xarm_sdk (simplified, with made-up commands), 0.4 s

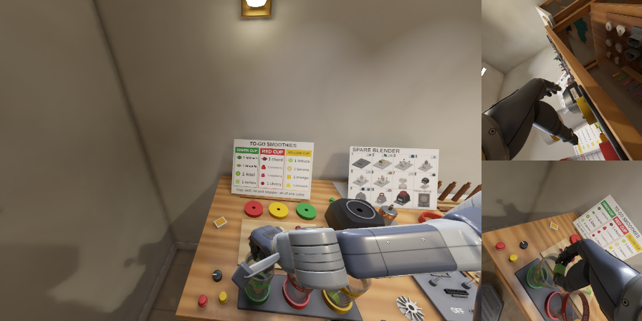R 358 -24 178, 0 0 -100, 90 43 0, 19, tips 14 29 124, 24 62 126, 6 64 125, -10 41 61, -21 40 55. L 280 -256 66, 98 1 -18, -1 100 0, 96, tips 15 12 123, 21 -106 124, 4 -106 125, -13 -107 122, -27 -102 104. Base. Camera 123 7 615, 86 8 -50, 9 -100 0
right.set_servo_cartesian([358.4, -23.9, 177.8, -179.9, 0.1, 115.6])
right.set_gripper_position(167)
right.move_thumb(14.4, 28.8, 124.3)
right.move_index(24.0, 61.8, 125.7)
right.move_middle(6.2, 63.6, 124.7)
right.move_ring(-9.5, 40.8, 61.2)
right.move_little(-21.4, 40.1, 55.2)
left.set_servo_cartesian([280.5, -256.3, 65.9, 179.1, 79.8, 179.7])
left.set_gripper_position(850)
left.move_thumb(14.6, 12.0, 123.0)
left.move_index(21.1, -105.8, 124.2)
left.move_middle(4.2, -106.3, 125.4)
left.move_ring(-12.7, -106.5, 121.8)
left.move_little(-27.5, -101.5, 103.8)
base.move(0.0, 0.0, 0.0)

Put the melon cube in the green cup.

right.set_servo_cartesian([359.4, -24.1, 178.4, -179.8, 0.1, 115.6])
right.set_gripper_position(185)
right.move_thumb(14.4, 27.1, 124.3)
right.move_index(24.2, 63.4, 125.8)
right.move_middle(6.2, 65.2, 124.9)
right.move_little(-21.1, 40.1, 55.0)
left.set_servo_cartesian([280.5, -256.5, 65.9, 179.1, 79.8, 179.7])
left.move_thumb(14.7, 11.7, 123.3)
left.move_index(20.7, -105.6, 124.0)
left.move_middle(4.2, -106.2, 125.3)
left.move_ring(-12.8, -106.6, 121.7)
left.move_little(-28.1, -104.5, 101.9)
